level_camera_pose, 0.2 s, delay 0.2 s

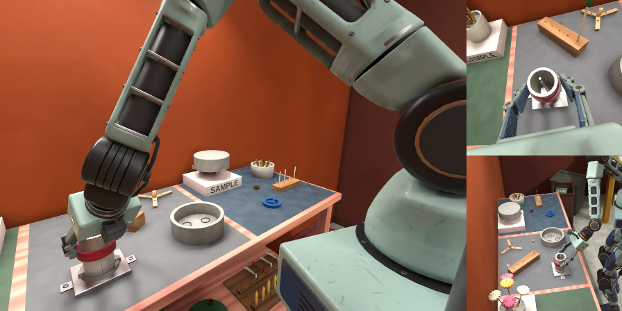R -293 303 420, -49 75 46, 68 0 73, 74. Base. Camera 389, 0 26 97, 100 -1 0
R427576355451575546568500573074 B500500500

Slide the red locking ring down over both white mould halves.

R427577355453576544568500573088
